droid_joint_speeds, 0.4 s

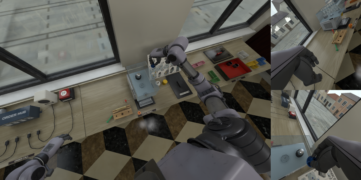R joints 12 48 118 56 -82 0, 499 -396 403, 1 -1 -100, 92 40 1, 7, tips 15 32 124, 21 56 126, 5 52 125, -12 43 55, -28 40 50. L joints -19 59 118 70 -53 -28, 390 388 248, 0 0 -100, -71 71 0, 31, tips 15 -24 124, 22 -69 126, 5 -69 125, -13 -70 122, -33 -70 110. Torso joints 613. Base. Camera 208 -33 942, 32 -22 -92, -57 -82 0

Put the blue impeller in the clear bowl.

[-0.17, -0.89, -0.04, -0.95, -0.08, -0.17, 1.00, 0.000, 0.000, 0.000, 0.000, 0.000, 0.000, 0.000, 0.000, 0.000, 0.000, 0.000, 0.000, 0.000, 0.000, 0.000, 0.01, -0.02, 0.00, -0.01, -0.02, 0.00, 0.69, 0.000, 0.000, 0.000, 0.000, 0.000, 0.000, 0.000, 0.000, 0.000, 0.000, 0.000, 0.000, 0.000, 0.000, 0.000, 0.001, 0.000, 0.000, 0.000]
